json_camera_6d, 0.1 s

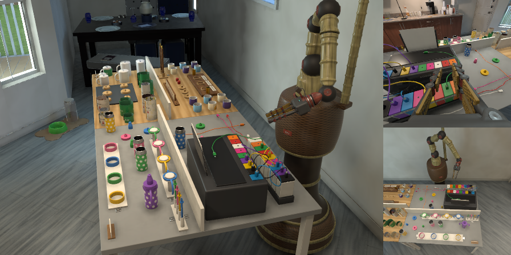R 386 -45 1818, -88 41 24, 3 -47 88, 28. Base. Camera 1102, -1 -88 -47
{"arm": {"position": [0.386, -0.045, 1.818], "rotation": [-0.471, -0.785, -0.402, 0.026, -0.468, 0.883], "gripper": 0.028}, "base": [0.000, 0.000, 0.000]}

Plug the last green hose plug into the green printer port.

{"arm": {"position": [0.364, -0.064, 1.793], "rotation": [-0.607, -0.754, -0.252, 0.216, -0.462, 0.860], "gripper": 0.028}, "base": [0.000, 0.000, 0.000]}
